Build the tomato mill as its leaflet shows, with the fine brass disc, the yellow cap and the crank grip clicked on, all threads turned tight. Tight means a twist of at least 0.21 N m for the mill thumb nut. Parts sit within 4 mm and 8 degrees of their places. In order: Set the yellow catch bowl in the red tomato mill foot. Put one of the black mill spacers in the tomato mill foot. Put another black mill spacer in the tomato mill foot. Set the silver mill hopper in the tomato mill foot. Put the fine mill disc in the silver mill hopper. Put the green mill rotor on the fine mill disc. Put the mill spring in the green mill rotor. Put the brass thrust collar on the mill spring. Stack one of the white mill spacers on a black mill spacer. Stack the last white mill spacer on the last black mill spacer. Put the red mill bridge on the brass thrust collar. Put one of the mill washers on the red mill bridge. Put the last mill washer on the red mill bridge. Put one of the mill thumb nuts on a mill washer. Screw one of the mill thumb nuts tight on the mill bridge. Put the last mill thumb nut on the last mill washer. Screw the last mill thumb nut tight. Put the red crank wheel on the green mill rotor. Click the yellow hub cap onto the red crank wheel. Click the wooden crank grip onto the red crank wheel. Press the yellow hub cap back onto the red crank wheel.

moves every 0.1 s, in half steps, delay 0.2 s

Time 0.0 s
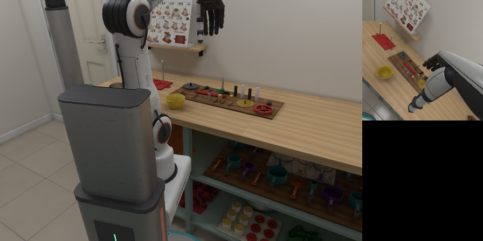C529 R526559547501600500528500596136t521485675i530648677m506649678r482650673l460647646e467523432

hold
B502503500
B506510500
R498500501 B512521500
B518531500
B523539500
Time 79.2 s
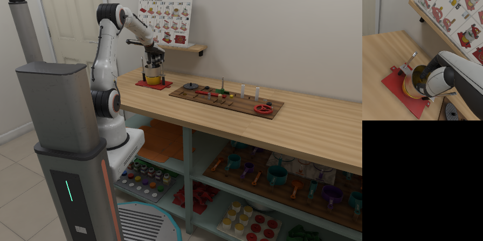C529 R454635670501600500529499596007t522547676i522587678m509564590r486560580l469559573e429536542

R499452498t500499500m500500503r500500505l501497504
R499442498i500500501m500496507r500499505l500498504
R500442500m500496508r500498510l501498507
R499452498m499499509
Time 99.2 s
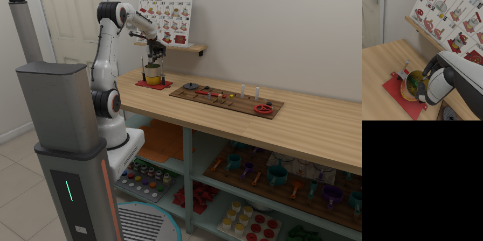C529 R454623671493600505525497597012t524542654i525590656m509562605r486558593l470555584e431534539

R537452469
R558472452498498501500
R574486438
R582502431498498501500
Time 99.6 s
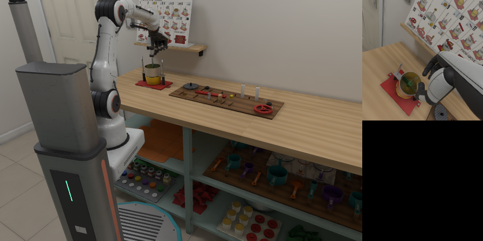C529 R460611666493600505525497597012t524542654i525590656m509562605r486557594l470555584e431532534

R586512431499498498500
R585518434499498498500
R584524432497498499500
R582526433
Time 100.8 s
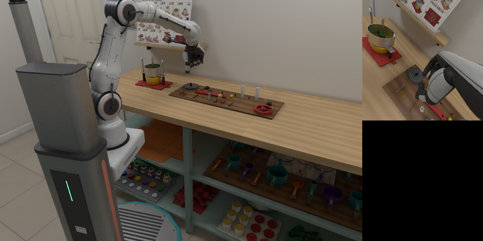C529 R512626624494600502520499598012t524542654i525590656m509562605r486557594l470555584e444530521

R571544431499498498500
R568544430498498496500
R564546432
R550542444
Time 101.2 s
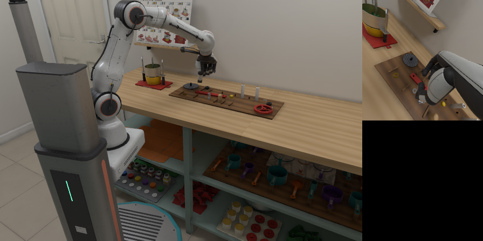C529 R528636609495600501519500598012t524543654i525590656m509562605r486557594l470555584e453532520

R534536457
R518522475
R505508491
R499500498
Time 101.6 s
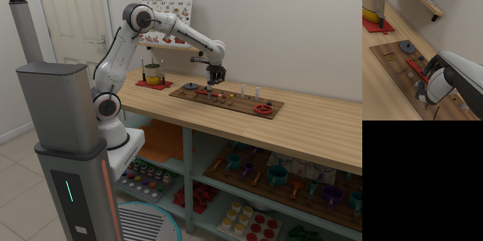C529 R538645598495600501519500598012t524542654i525590656m509562605r486557594l470555584e460535518

hold
hold
hold
R497498499
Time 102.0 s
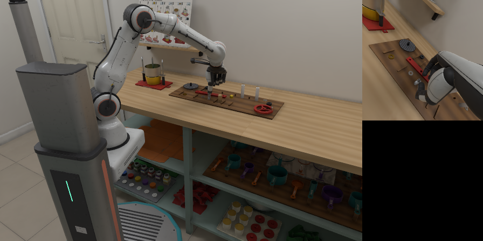C529 R538645598495600500519500598012t524542654i525590656m509562605r486557594l470555584e461536518

R496498500
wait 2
R497500499
R497514499499498498500
R497532499
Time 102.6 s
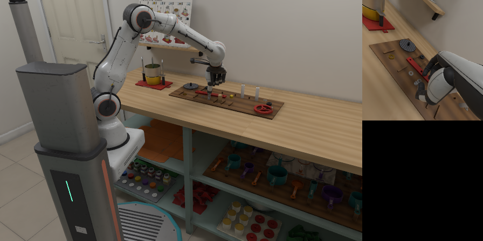C529 R538645598495600500519501598012t524542654i525590656m509562605r486557594l470555584e460536518

R498538501
R499534498
R497520499
hold
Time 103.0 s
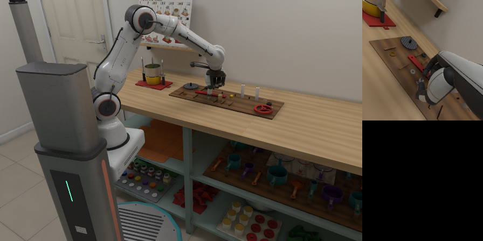C529 R538651598496600500518501598012t524543654i525590656m509562605r486557594l470555584e462537520

hold
R499496498
hold
hold
Rt500505500i500495500
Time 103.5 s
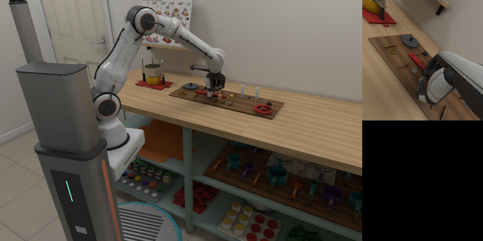C529 R538654598496600500518501598012t524542654i525590656m509562605r486557594l470555584e463538520

hold
hold
Rt500502500i501495500
Rt500502500i501495500
Ri501495500
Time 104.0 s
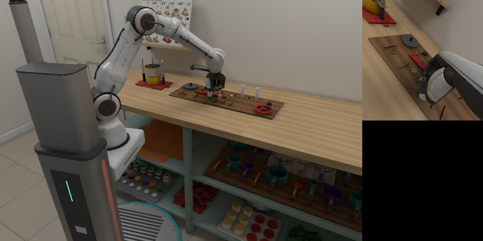C529 R538654598496600500518501598006t524547654i525586656m509562605r486557594l470555584e463538520

Rt500498500i500499500
Rt500501499i500498499r500500499l500500499
Rt500503498i500497498m500500495r500500496l500500496
Rt501504498l501500496
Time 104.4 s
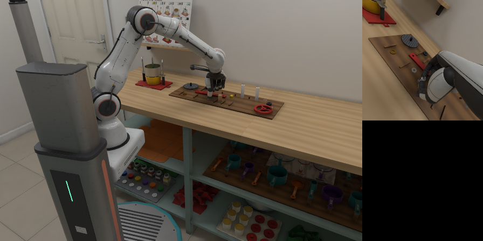C529 R538654598496600500518501598003t524548655i526582657m509562605r486557594l470555584e463538520

Rt501505499i501496498r500500496l501501496
Rm500500496r500500496l501501496
Rm500500496r500501496
Rm500500496r500501496l500501497
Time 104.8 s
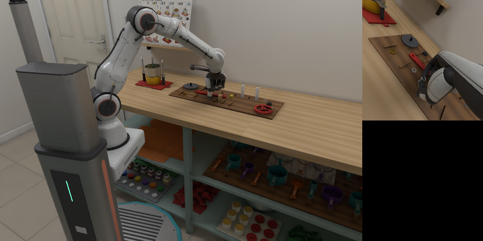C529 R538654598496600500518501598002t524549653i526582656m509562600r486557589l470556580e463538520

Rm500500496r500501496l500501497
R497488499m500500496r500501496l500501497
R497468499m500500496r500501496l500501497
R493452503m500501496
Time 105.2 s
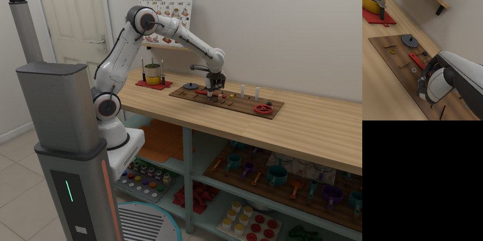C529 R538654598496600500518501598002t525549654i526582656m509562595r486558585l470557576e463538520

R478444509r499502498l500501498
R459444522
R440442534
R428444541
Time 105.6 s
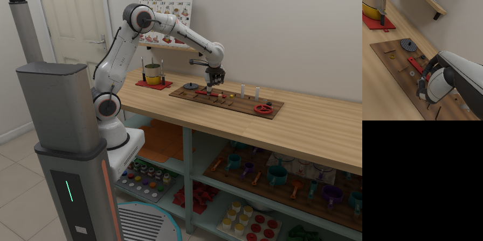C529 R536645599496600500518501598002t525549654i526582656m509563590r486559581l469558573e459535519

R424448547
R421454549
R421456550m500501499r500501499l500501500
R420458553
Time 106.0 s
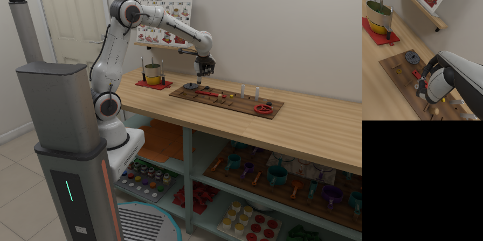C529 R522634608496600500518501598002t525549654i526582656m509563590r486560580l469559572e448530517

R419460556501502502500
R419462556
R424464556
R425464558
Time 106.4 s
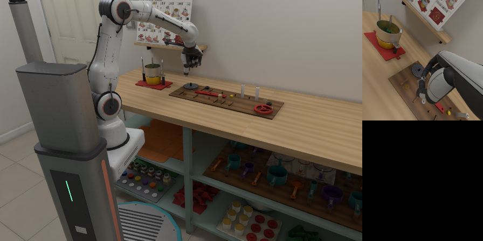C529 R505625620496600500519501598003t525549654i526582656m509564589r486561580l468560572e440527516

R425466560
R424468562
R427468563
R428470565
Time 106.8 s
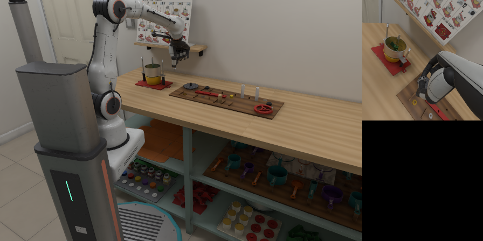C529 R489618632496600500519501598003t525549654i526582656m509564589r486561580l468560572e435526517

R430472566
R429472569
R432474570500502500500
R434478571
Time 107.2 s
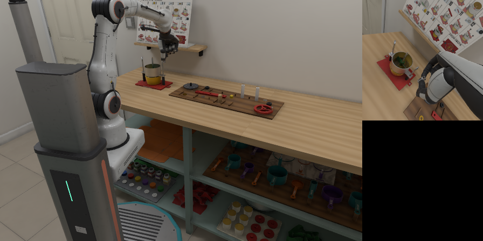C529 R473612647496600500519501598003t525549654i526582656m509564589r486561580l468560572e432527522

R439482571
R452490561
R466496547
R479502528
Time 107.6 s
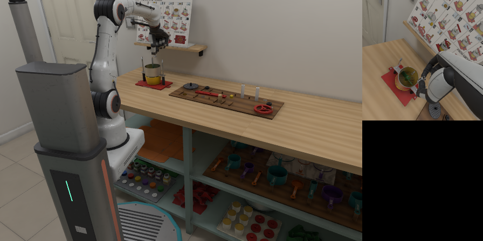C529 R459607663496600499520502598003t525549654i526582656m509564589r486561580l468560572e431531532

hold
hold
hold
R501498497503500501500
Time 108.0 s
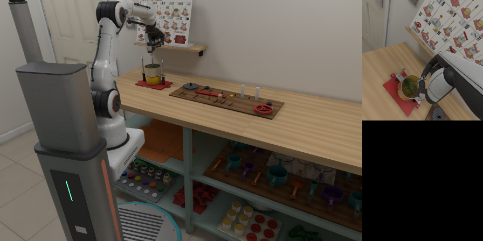C529 R454607671496600499520501598003t525549654i526582656m509564589r486561580l468560572e430534538

hold
R501498497
hold
hold
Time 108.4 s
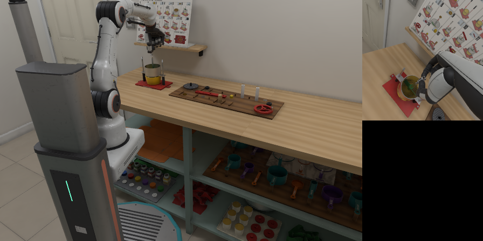C529 R454607671496600501520500598003t525549654i526582656m509564589r486561580l468560572e430534537

hold
hold
R501498497
R503498497
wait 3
R501500497
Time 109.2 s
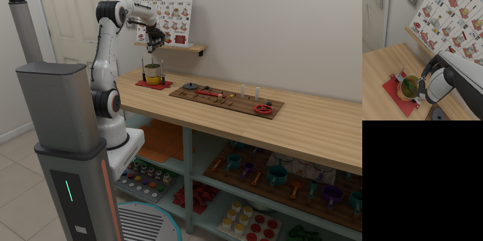C529 R455607670496600501520500598003t525549654i526582656m509564589r486561580l468560572e430534537

R501502497502500499500
R501506497
R500506496504502498500
R503506497
R501506497503500501500
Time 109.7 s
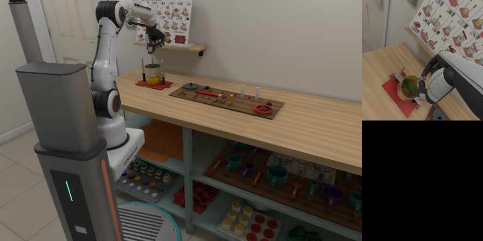C529 R455608670496600502520499598003t525549654i526582656m509564589r486561580l468560572e430533537

R501508497
R501510497
R501508497
R499508498
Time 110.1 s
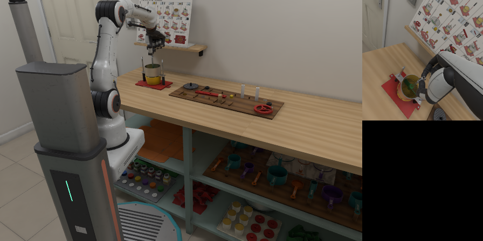C529 R455610670496600503520498598003t525549654i526582656m509564589r486561580l468560572e430533536

R499508498
R501510497
R501508497
hold
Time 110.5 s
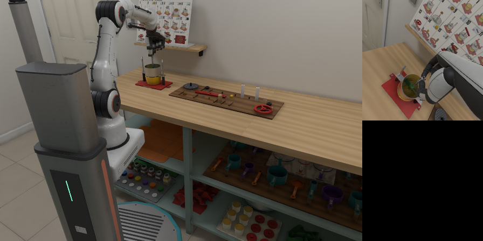C529 R455612670496600503520498598003t525549654i526582656m509564589r486561580l468560572e430533537

hold
hold
R501514497
R501534497
R501554497
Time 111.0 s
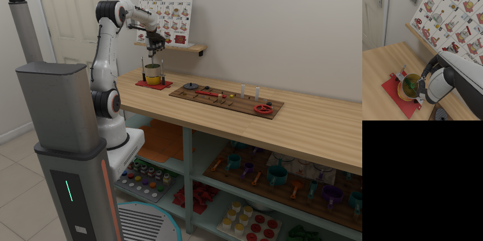C529 R455613670496600503520498598003t525549654i526582656m509564589r486561580l468560572e430533537

R499558498
R501552497
R500538496
R501520497
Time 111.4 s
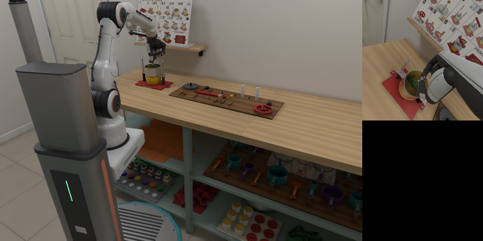C529 R455624670496600503520498598003t525549654i526582656m509564589r486561580l468560572e431535539

hold
hold
hold
Rt501502499i500498500
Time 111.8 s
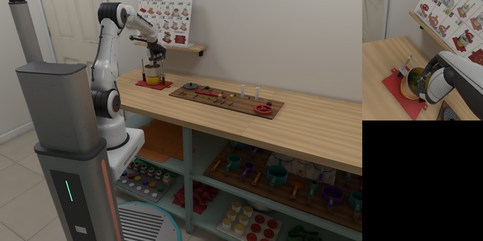C529 R455629670496600503520498598002t525549654i526582656m509564589r486561580l468560572e431535540

Rt500500501i500499500
Rt500499500i500501500
Rt500498500i500502500
Rt500498499i500503499
Rt500497500i500503500
Rt500493500i499508500m500498506r500497504l501497503
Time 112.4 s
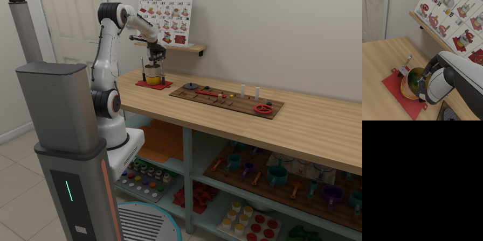C529 R455629670496600503520498598005t525547654i526583656m509564589r486561580l468560572e431535540

Rt500495500m500497510r500496505l500498504
Rt500496500m500497511r500498509l501497508
Ri499502500m499500509r500499506l501499505
Rt500499501m499501506
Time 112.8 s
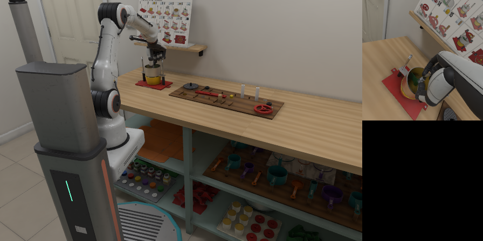C529 R455629670496600503520498598013t524542654i525591656m509561596r486558584l468557576e431535540

Rm500501504r500500503l501500502
Rr500500503l500500502
Rm500500502r500500503l500500502
R499486498r500500503l500500502
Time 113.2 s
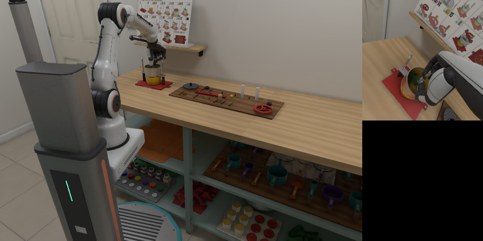C529 R455629670496600503520498598015t524540655i524593656m509562604r486557590l469556581e431535540

R499466498l501500502
R502444495
R507432491l501499501
R520436485499502498500l500499501
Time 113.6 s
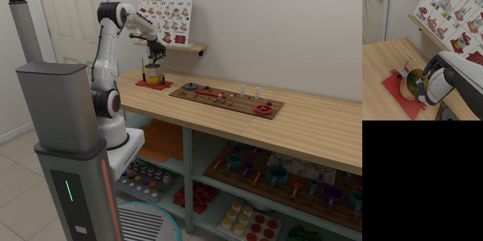C529 R455624670496600503520498598015t524540655i524593656m509562605r486557593l469556583e431535539

R536450476
R555472466499504498500
R572488454499506498500
R579508445499506498500
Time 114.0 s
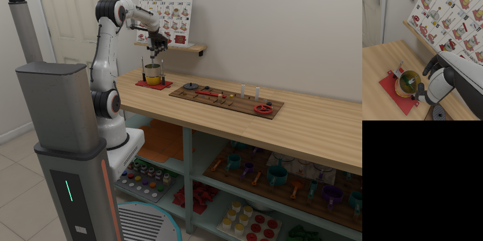C529 R460613667497600503522498598015t524540655i524593656m509562605r486557594l469555584e431532535

R582522442499506498500
R575530442499506498500l501500500
R572538439499506498500
R567544437498506496500
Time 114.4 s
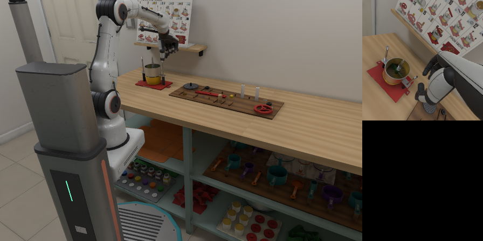C529 R477615655498600503526497596015t524540655i524593656m509562605r486557594l469555584e434530529

R562548435497506497500
R556550433
R551552431499504498500
R545558427498506496500
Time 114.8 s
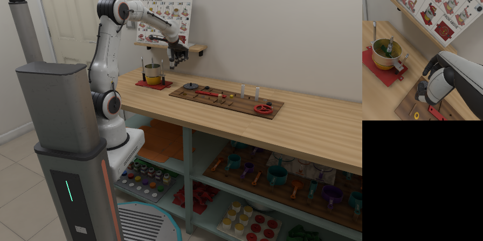C529 R491626642500600502530498595015t524540655i524593656m509562605r486557594l470555584e437529524

R538562425498506496500
R531564428499504498500
R522564434499504498500
R515560448
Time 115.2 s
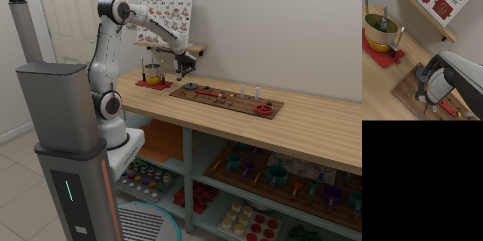C529 R501639627501600502533498594015t524540655i524593656m509562605r486557594l470555584e438528520

R506550469
R502536484
hold
hold
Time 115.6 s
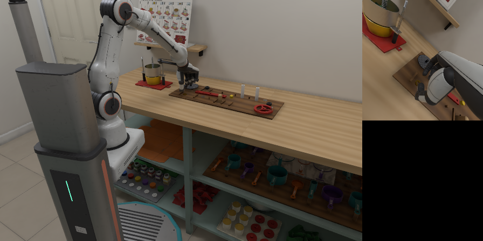C529 R503651617501600502535498594015t524540655i524593656m509562605r486557594l470555584e441528520

hold
hold
hold
R498498501
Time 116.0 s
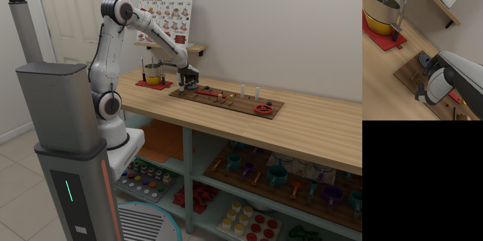C529 R504652617502600501535498594015t524540655i524593656m509562605r486557594l470555584e441529520

hold
hold
hold
R499512498
R499526498
